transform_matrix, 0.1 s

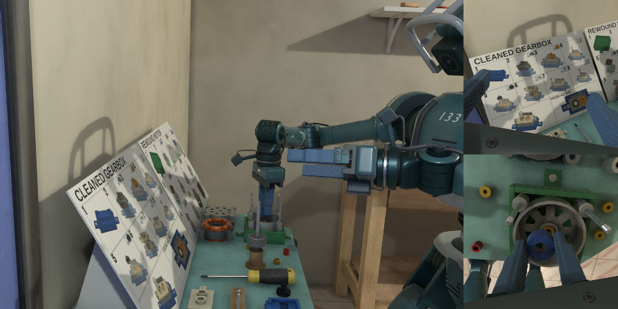R 461 -175 85, 0 0 -100, 20 -98 0, 30. L 476 219 298, 89 -45 -7, -44 -81 -38, 110. Base. Camera 670 921 453, -10 -98 -20, -99 9 4
right matrix: 0.980 0.197 0.000 0.461 0.197 -0.980 0.000 -0.175 0.000 0.000 -1.000 0.085; gripper: 0.030
left matrix: -0.118 -0.444 0.888 0.476 -0.371 -0.810 -0.454 0.219 0.921 -0.383 -0.069 0.298; gripper: 0.110
base: 0.000 0.000 0.000

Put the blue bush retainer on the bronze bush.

right matrix: 0.979 0.205 0.000 0.460 0.205 -0.979 -0.007 -0.186 -0.001 0.007 -1.000 0.066; gripper: 0.021
left matrix: -0.117 -0.443 0.889 0.476 -0.371 -0.811 -0.453 0.220 0.921 -0.383 -0.070 0.297
